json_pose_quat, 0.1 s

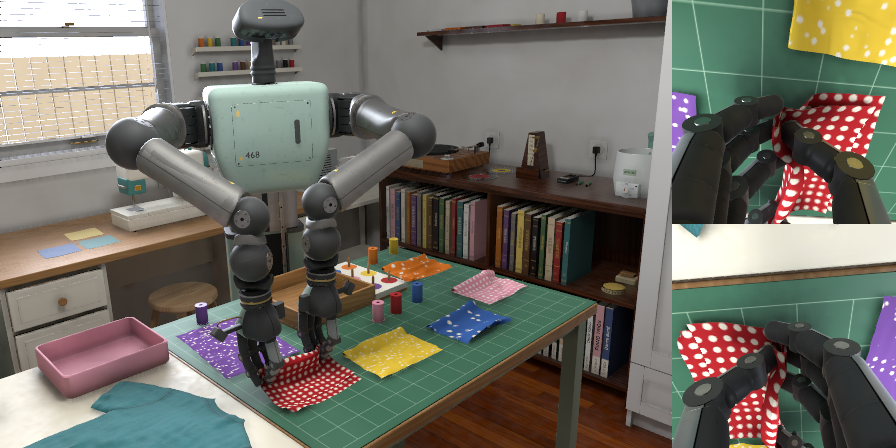R 588 -131 38, -2 5 -100, -90 -43 0, 0, tips 0 -13 145, 23 -5 144, 0 4 148, -23 -5 145. L 539 -6 38, 2 -5 -100, 90 44 0, 0, tips 0 6 145, 23 -10 145, 0 -10 148, -23 5 145. Base. Camera 1639 -284 624, -92 27 -27, 29 96 -4
{"right": {"position": [0.588, -0.131, 0.038], "rotation": [0.013, -0.844, 0.535, 0.022], "gripper": 0.000, "thumb": [0.000, -0.013, 0.145], "index": [0.023, -0.005, 0.144], "middle": [0.000, 0.004, 0.148], "ring": [-0.023, -0.005, 0.145]}, "left": {"position": [0.539, -0.006, 0.038], "rotation": [0.024, 0.530, 0.847, -0.017], "gripper": 0.000, "thumb": [0.000, 0.006, 0.145], "index": [0.023, -0.010, 0.145], "middle": [0.000, -0.010, 0.148], "ring": [-0.023, 0.005, 0.145]}, "base": [0.000, 0.000, 0.000]}

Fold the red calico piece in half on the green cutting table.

{"right": {"position": [0.575, -0.137, 0.030], "rotation": [0.012, -0.844, 0.535, 0.023], "thumb": [0.000, -0.004, 0.141], "middle": [0.000, -0.005, 0.144], "ring": [-0.023, -0.005, 0.144]}, "left": {"position": [0.526, -0.012, 0.030], "thumb": [0.000, -0.004, 0.140], "middle": [0.000, -0.001, 0.144]}}
